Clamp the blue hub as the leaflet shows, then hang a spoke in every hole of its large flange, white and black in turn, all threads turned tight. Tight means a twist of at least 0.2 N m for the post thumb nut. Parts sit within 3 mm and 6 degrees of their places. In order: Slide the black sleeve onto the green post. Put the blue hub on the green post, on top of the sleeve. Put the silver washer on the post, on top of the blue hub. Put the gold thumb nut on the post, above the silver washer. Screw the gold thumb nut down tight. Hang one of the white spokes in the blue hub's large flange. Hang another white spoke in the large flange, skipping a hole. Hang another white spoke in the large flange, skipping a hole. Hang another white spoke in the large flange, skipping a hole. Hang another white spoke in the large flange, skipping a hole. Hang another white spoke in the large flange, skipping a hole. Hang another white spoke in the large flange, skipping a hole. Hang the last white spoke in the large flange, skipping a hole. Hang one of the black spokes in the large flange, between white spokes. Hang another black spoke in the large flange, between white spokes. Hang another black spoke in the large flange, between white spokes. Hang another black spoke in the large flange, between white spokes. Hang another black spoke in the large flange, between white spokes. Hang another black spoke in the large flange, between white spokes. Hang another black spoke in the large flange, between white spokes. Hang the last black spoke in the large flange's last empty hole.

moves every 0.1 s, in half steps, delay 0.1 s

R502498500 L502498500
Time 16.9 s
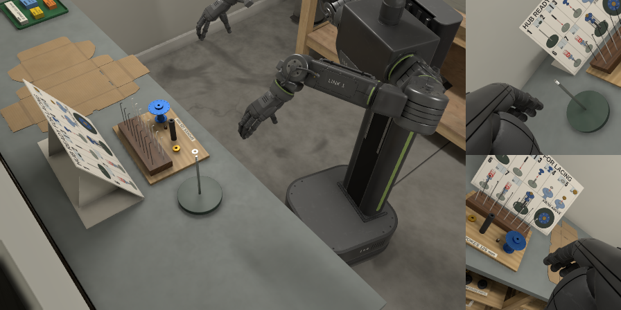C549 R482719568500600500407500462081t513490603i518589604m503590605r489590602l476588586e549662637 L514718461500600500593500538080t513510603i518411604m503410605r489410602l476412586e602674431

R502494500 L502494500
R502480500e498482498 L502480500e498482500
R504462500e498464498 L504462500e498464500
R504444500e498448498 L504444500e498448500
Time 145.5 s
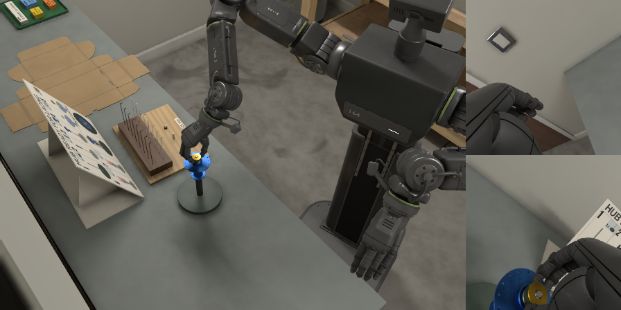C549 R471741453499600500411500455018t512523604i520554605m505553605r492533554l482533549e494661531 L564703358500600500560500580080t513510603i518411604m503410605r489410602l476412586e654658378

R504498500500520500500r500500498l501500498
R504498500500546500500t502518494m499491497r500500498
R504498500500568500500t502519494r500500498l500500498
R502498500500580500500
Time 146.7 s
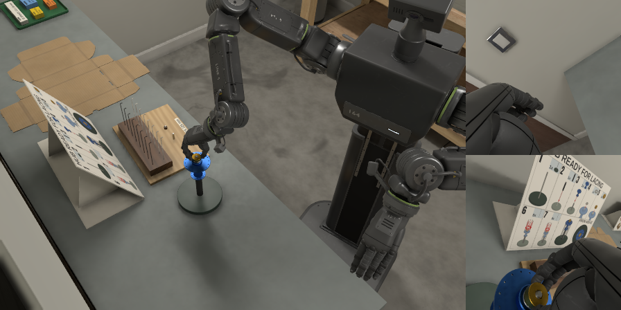C549 R471741453500600500404500526016t506525604i520552605m506554606r492535548l482534543e494655510 L563702358500600500560500580080t513510603i518411604m503410605r489410602l476412586e654658378

Rt511516495i498492497m499490496
Rt502504499i500498499m501498499
Rt500499500i500501500m501501500
Rt500499500i500501500m501501500
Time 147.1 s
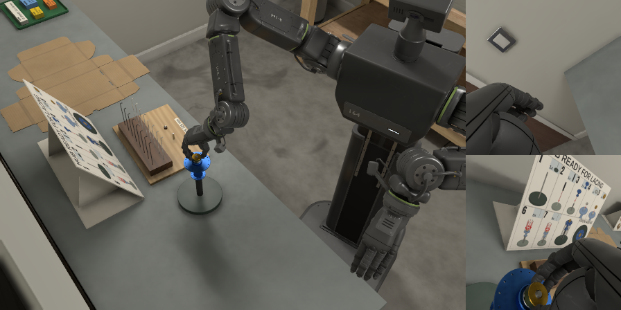C549 R471741453500600500404500526018t505524604i521553605m506555606r491535547l482535543e494655510 L564702358500600500560500580080t513510603i518411604m503410605r489410602l476412586e654658378

Rt501498500i499502500m501502500
Rt501498500i500502500m501502500
Rt503493500i500507500m500506499r500500502l500499502
Rt505495501m499505499r500499505l501498503
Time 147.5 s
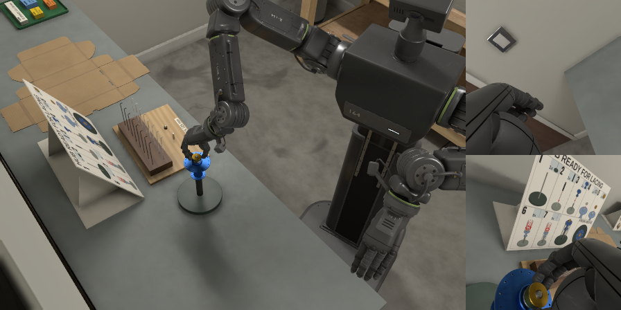C549 R471741453500600500404500527023t506521604i520556605m507557606r491535547l482535543e494655510 L564703358500600500560500580080t513510603i518411604m503410605r489410602l476412586e654658378

Rt505497501i499504500l500499504
Rt504500501m499501500r500500502
Rr500500502l500500501
Rm500499500l500500501
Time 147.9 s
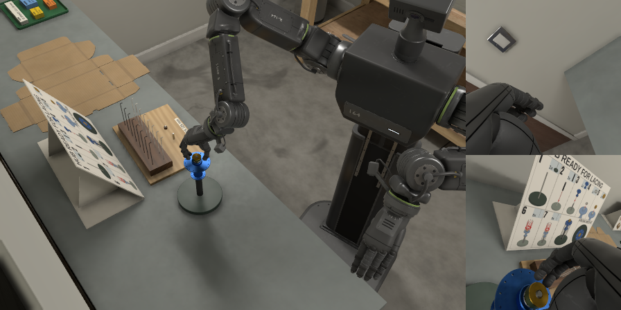C549 R471741453500600500404500527032t512517605i520561605m506562605r491534552l482533547e494655510 L564703358500600500560500580080t513510603i518411604m503410605r489410602l476412586e654658378

Rt501500500m500499500l500500501
Rr500500502
Rl501500501
Rr500500502l501500501
Rl501500501
R502500502500496500500l500500501e502496496
R502500502500488500500l500500501
R502498502500468500500
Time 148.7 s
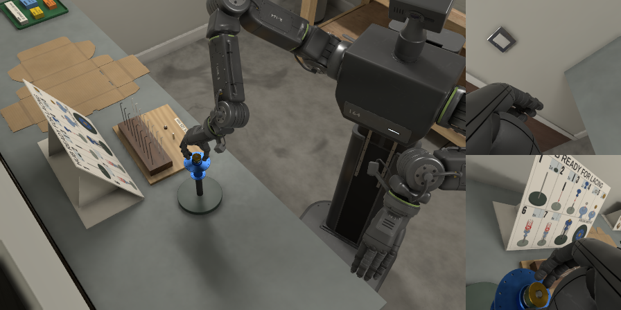C549 R471741453500600500403500526031t512517605i520561605m506561605r491534555l482533549e494654510 L564703358500600500560500580080t513510603i518411604m503410605r489410602l476412586e654658378

R502498502500444500500
R502498504500424500500
R502498504500412502500
R502498502498416502500
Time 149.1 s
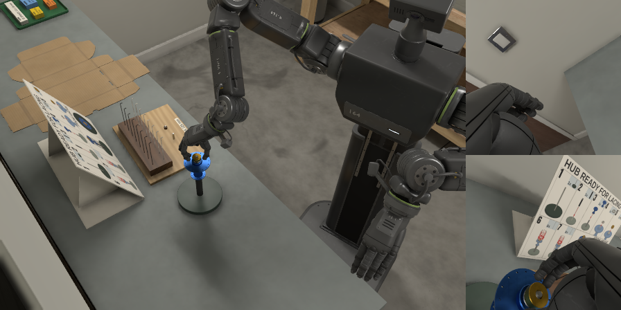C549 R471741453500600500400500499031t512517605i520561605m506561605r491534555l482533550e494655517 L564703358500600500560500580080t513510603i518411604m503410605r489410602l476412586e654658378

R502498500498430502500t500502500i500499500m500499500e504520562
R502500500500454500500t500506500i500495500m500495500
R502500500500476500500
Rt500506500i500495500m500495500
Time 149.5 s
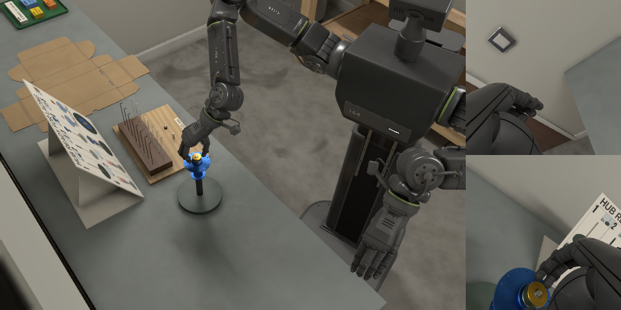C549 R471741453500600500410500456025t512521605i520559605m506558605r491534555l482533550e495659530 L564702358500600500560500580080t513510603i518411604m503410605r489410602l476412586e654658378

Rt500501500i500495500m500495500
Ri500494500m500495500
Rt501509498i500496499m500497499
R504498502t502521493i499493497m499493496r500500498l500500498
Rt503530488i498488495m499489494
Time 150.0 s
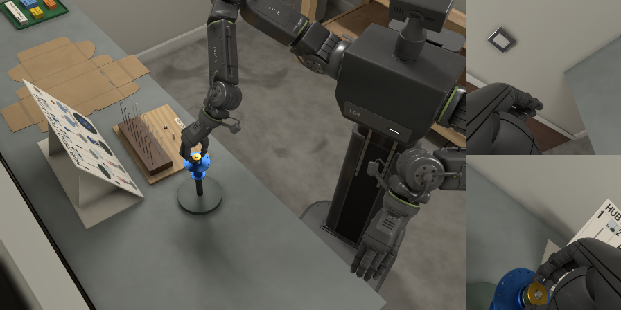C549 R471741453500600500411500454020t512522605i520554606m506554606r491534555l482533550e495659530 L564703358500600500560500580080t513510603i518411604m503410605r489410602l476412586e654658378

R504498502500520500500t503530488i498487495m499488494r500500497l501500498
R502498500500546500500t503528488i498486495m500487494l501501498
R500498500500570500500r500500498
R500496500500580500500t505527489m500488495r500500498l500500498
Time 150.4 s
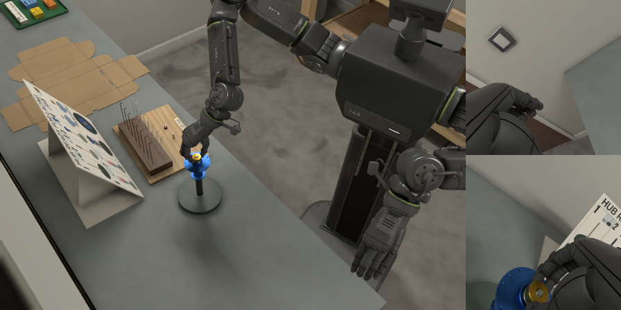C549 R471741453500600500405500468017t511525604i521555605m505554605r491534552l482534547e494658525 L564702358500600500560500580080t513510603i518411604m503410605r489410602l476412586e654658378

R502496500500584500500r500500498l500500498
R502496502500582502500
R502498500500564502500t511527489r500500498l500500498
R502496500500538500500
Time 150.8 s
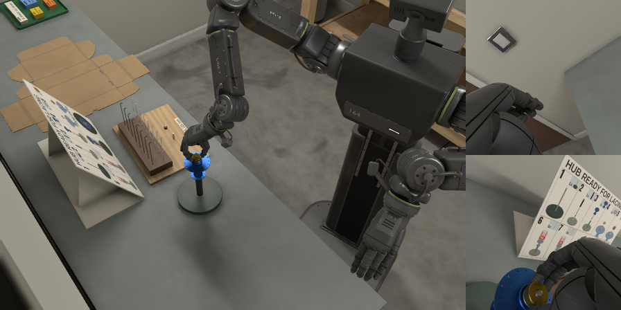C549 R471741453500600500401500515015t505526604i521553605m506553604r492534550l482534545e494655512 L564703358500600500560500580080t513510603i518411604m503410605r489410602l476412586e654658378

R502496502500516500500t515527489m499488495r500501498l500501499
hold
Rt517527488m498487494l500501499
hold
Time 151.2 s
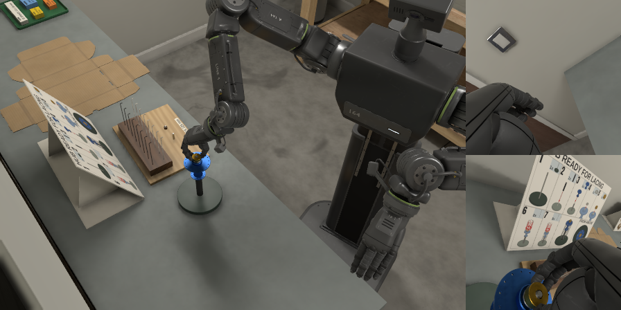C549 R471741453500600500403500526014t504526603i521552604m506554605r492534548l482535543e494655511 L564702358500600500560500580080t513510603i518411604m503410605r489410602l476412586e654658378

Rt519527488r500501499
Ri496486495m500489495
Rt514524490i496486495m501492497
Rt507511497i498493498m500497499
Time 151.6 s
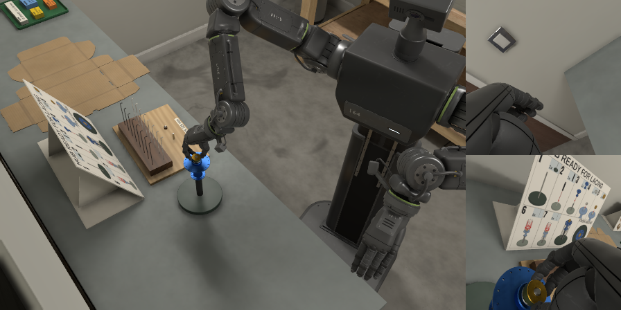C549 R471741454500600500403500526013t507527604i521555605m504550603r492535547l482535543e494655511 L564702358500600500560500580080t513510603i518411604m503410605r489410602l476412586e654658378

R502498498t499500500i501499500m500501500r500499501
Rt499499500i501500500m499502500
Rt501499500i500502500m500502500
Rt502499500i500503500m500502500
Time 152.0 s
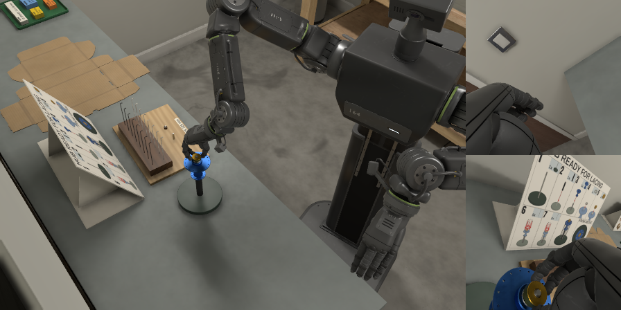C549 R471741453500600500404500526017t505524604i522555605m504553604r492534548l482535543e494655510 L564702358500600500560500580080t513510603i518411604m503410605r489410602l476412586e654658378

Rt502497500i500504500m500504500
Rt505492500i499505500m501508500r500500502l500499503
Rt507492500i499503500m501509501r500499505
Rt506495501i499502500m501505501l501498505
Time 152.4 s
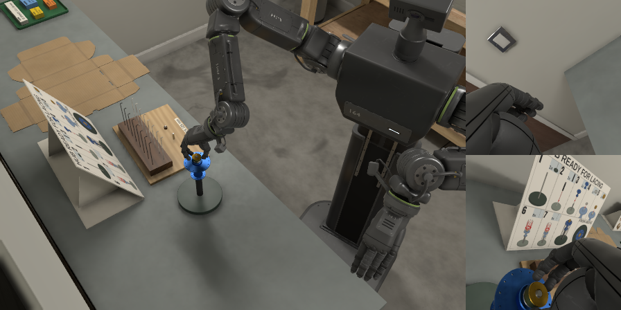C549 R471741453500600500404500526030t510518604i521561605m504561604r492534550l481534545e494655510 L564703358500600500560500580080t513510603i518411604m503410605r489410602l476412586e654658378

R502498502t503499501m501501501l500500503
Ri499500500r500500502l500500502
Rt500501500l500500501
Rt500501500r500500502l501499502
hold
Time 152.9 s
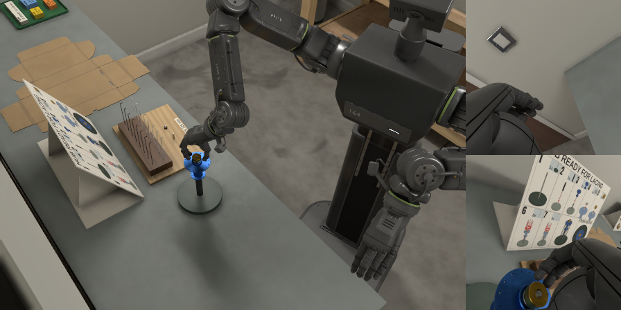C549 R471741453500600500404500526032t513517605i520561605m505562605r492533555l482533549e494655510 L564703358500600500560500580080t513510603i518411604m503410605r489410602l476412586e654658378

hold
R502498502500494500500
R502498502500484500500
R502498502500462500500
R502498502500438500500
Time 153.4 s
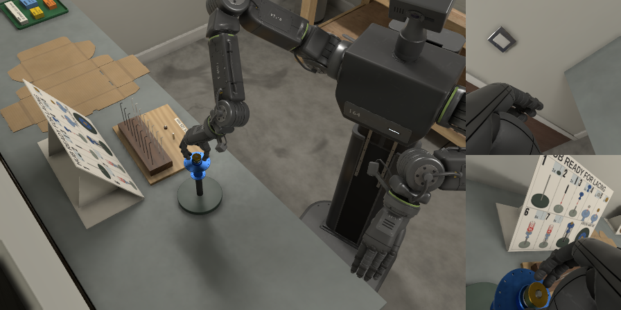C549 R471741453500600500402500521031t513517605i520561605m505562605r492533555l482533550e494655511 L564703358500600500560500580080t513510603i518411604m503410605r489410602l476412586e654658378

R502498502500420500500e501516574
R502498502500412500500
R502498502500420500500
R502498500498436502500t500503500i500497500m500497500
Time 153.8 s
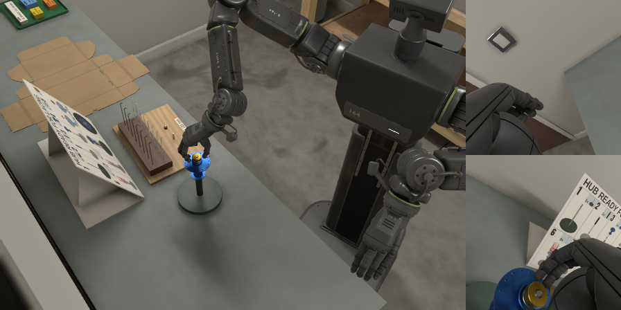C549 R471741453500600500404500471031t513517605i520561605m505562605r492533555l482533550e494658526 L564702358500600500560500580080t513510603i518411604m503410605r489410602l476412586e654658378

R502500500498460502500t500505500i500495500m500495500
Rt500505500i500495500m500495500
R504498500500494500500t500505500i500495500m500495500
R504498500t499500500i500495500m500495500
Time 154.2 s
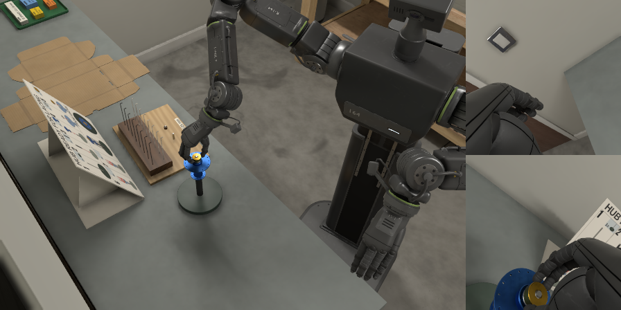C549 R471741453500600500411500454022t513522605i520556605m505556605r492533555l482533550e495661531 L564703358500600500560500580080t513510603i518411604m503410605r489410602l476412586e654658378

Ri500499500m500495500
R502498502t501511497i499496498m500495498r500501499
Rt503522493i498491497m500492496r500500498l500500498
R504498502500506500500t503526491i498489497m499490495r500500497
R502498502500528500500t502520493i499491497m499491496
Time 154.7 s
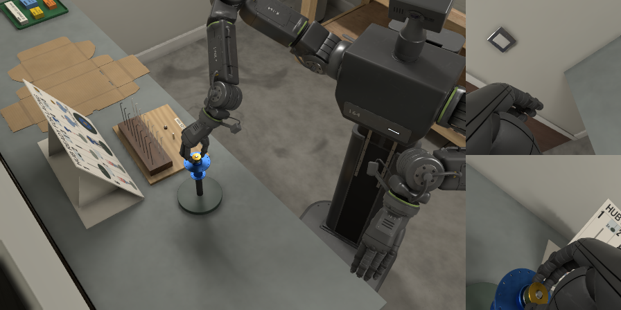C549 R471741453500600500411500455018t513524604i520554605m505555605r492533553l482533548e495661531 L564703358500600500560500580080t513510603i518411604m503410605r489410602l476412586e654658378

R502498502500554500500r500500498l501500498e496476444
R500498502500572500500r500500498
R500498500500582500500t504521493i498489497m500491496r500500498l501500498
R502498500500584500500t506522492i497489496m500491496r500500498l500500498
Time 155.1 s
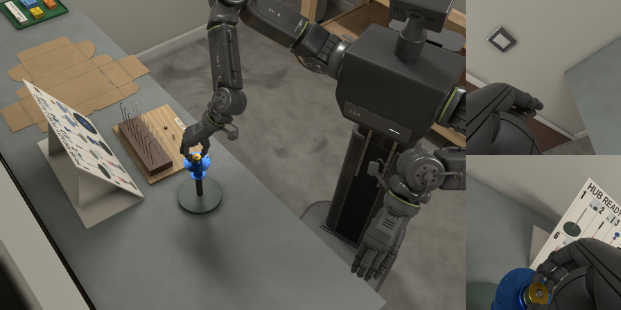C549 R471741453500600500401500489017t509524604i521554605m504553605r492533551l483533546e494657521 L564703358500600500560500580080t513510603i518411604m503410605r489410602l476412586e654658378

R502498500500580500500t508525491i497488496m500490496r500500498
R502498500500556500500t510526489i497488495m500489495r500501498l500500498
Rt513526489i498488496l500501499
R504496502500512500500l500501499
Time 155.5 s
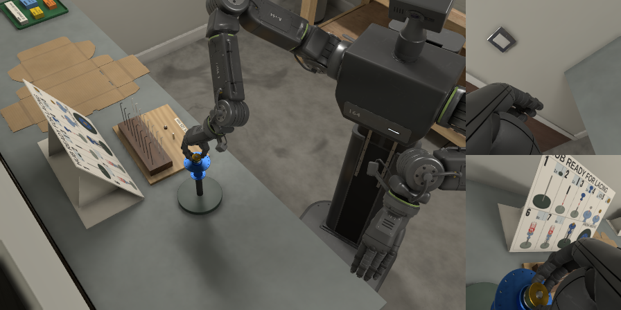C549 R471741453500600500403500525015t504526603i520552604m505554605r492534549l482533544e494655511 L564703358500600500560500580080t513510603i518411604m503410605r489410602l476412586e654658378

Rt516526490r499501499
hold
Rt516525489i496487495m500487494l500501499
Rt509513497i498493498m500494498
Rt499500500i500499500m500501500r501500500l500499500
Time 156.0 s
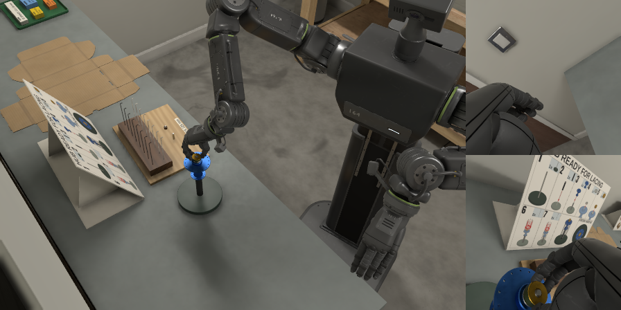C549 R471741453500600500404500527015t506526603i521553605m505553604r491535548l482534543e494655511 L564702358500600500560500580080t513510603i518411604m503410605r489410602l476412586e654658378

Rt499499500i501500500l500499501
Rt500499500i500501500m500502500
R502498500t501498500i500502500m500502500
Rt501498500i500503500m500502500
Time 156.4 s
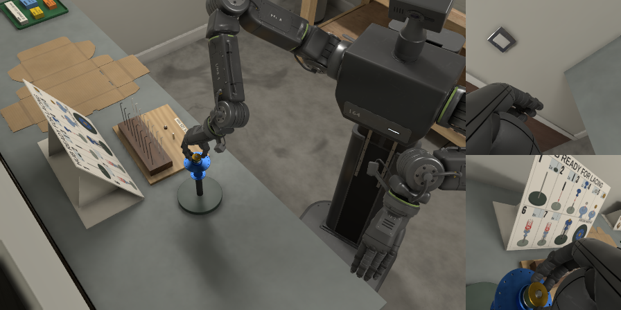C549 R471741453500600500404500527020t504523604i522555605m505557605r492535548l482534544e494655510 L564703358500600500560500580080t513510603i518411604m503410605r489410602l476412586e654658378

Rt504493500i499506500m500506500r499499503l500500501
Rt506494501l501499503
Rt506496501m500502500
Ri499501500r500501504
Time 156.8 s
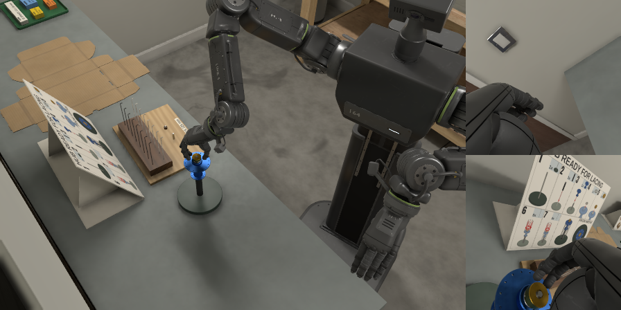C549 R471741453500600500404500527032t510517604i521561605m505562605r492534551l482533546e494655510 L564703358500600500560500580080t513510603i518411604m503410605r489410602l476412586e654658378

Rt502500500m500499500l500500503
hold
Rt501500500r500500502l500500502
Rl500500501
Rl500500501
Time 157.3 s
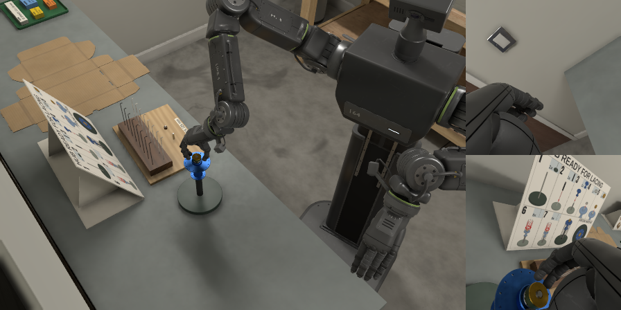C549 R471741453500600500404500527031t512517604i520561605m505561605r492535555l482533549e494655510 L564703358500600500560500580080t513510603i518411604m503410605r489410602l476412586e654658378

Rr500499501
hold
Rt500497501i499504501m500497499
Rt500489502i497514502m499486489
Rt500480500i496522500m499479476
Rt500477498i495522497m500480463
Ri495514496m500486469
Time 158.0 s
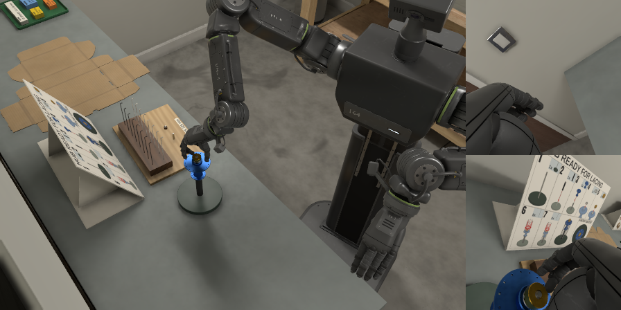C549 R471741453500600500404500527044t512507606i517575607m504551596r492534556l482533550e494655511 L564703358500600500560500580080t513510603i518411604m503410605r489410602l476412586e654658378

Rt500491498i498507498m500497483
Ri499502499m501499495
Rm501499497
R502496502i499500500m501500498
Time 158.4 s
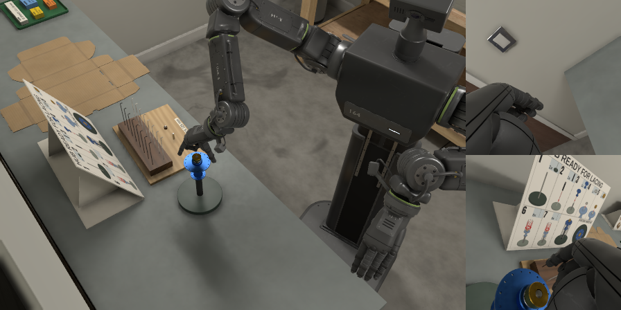C549 R471741453500600500404500527060t512490603i513589604m505537564r492534556l482533550e494655510 L564703358500600500560500580080t513510603i518411604m503410605r489410602l476412586e654658378

R502478502e512480498
R502458502500498500500t500502501i499494501e524462499
R502442502500490500500t501507501i500488497e528458513
R504434502500482502500t501510498i500488494
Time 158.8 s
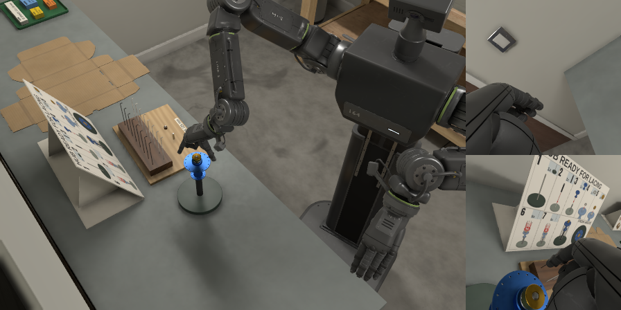C549 R471738453500600500404500526060t512490603i512587604m505537563r492534556l482533550e496652511 L564703358500600500560500580080t513510603i518411604m503410605r489410602l476412586e654658378

R504442502500470502500t500511494i500488487
R502456502500464500500i500489490
R502466502502458500500i501490494
R502472502502456500500i502490498
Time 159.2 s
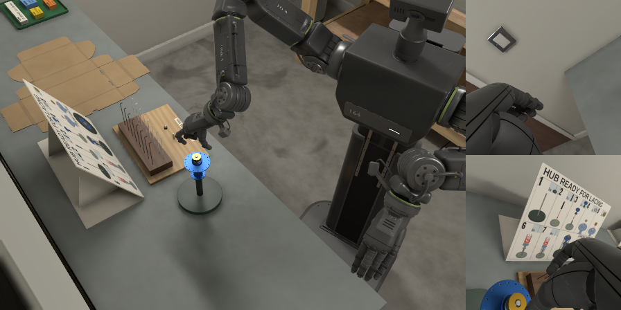C549 R472728453500600500401500512033t516507603i513569593m505537562r492534556l482533550e499648517 L564703358500600500560500580080t513510603i518411604m503410605r489410602l476412586e654658378

R502472500500456500500t499496490i501489500
R502472500500456500500t499501488i501489500
R504472502500456500500t500509491i500495500
R504472502500456500500t501511495i500496500
